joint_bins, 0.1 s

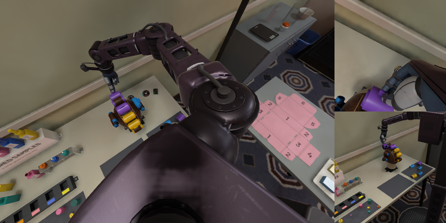R joints 74 35 -93 69 88 -69 62, 536 -146 1016, -51 40 -76, 71 -30 -63, 1, tips 12 31 104, 19 44 105, 6 46 105, -9 36 47, -18 35 42. Torso joints 851. Base. Head -51 66. Camera 89 -48 1549, 25 -32 -91, -78 -63 0

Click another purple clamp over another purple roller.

127 129 128 130 127 129 130 0 128 128 128 128 128 128 128 128 128 128 128 128 128 128 128 128 128 128 128 128 128
